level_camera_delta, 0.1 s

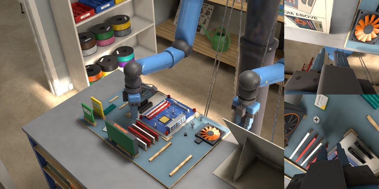R -126 1012 1128, -8 99 -7, -12 6 99, 29. L 326 1004 1010, 0 100 1, -71 0 70, 38. Base. Camera 1088, -6 63 78, 100 9 0

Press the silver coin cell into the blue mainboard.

R467499479494469513499 L500500500 B500500500
